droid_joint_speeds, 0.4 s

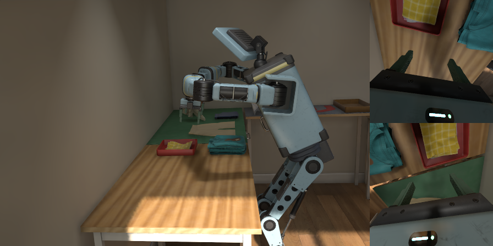R joints 134 54 -109 112 94 -76 -33, 494 -260 996, 15 5 -99, 99 -2 15, 89. L joints 121 13 -92 93 90 -86 -11, 493 -6 998, 13 -3 -99, -99 2 -13, 89. Torso joints 431. Base. Camera 262 1934 1430, 13 -97 -22, -99 -12 -6

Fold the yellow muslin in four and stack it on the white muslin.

[0.12, 0.11, 0.04, 0.11, 0.09, -0.18, -0.01, 0.02, 0.09, 0.20, 0.06, 0.25, 0.14, -0.13, 0.05, 0.02, -0.001, 0.000, 0.000, 0.000]
